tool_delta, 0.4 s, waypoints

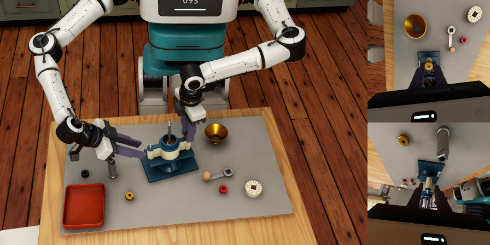R -110 1117 863, 71 66 26, -34 0 94, 37. L 49 1106 920, 0 100 0, 43 0 -90, 26. Base. Camera 1254, 2 75 66, 100 -3 0

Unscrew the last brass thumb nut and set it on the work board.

R499500536500500500500 L500500500500500500474 B500500500
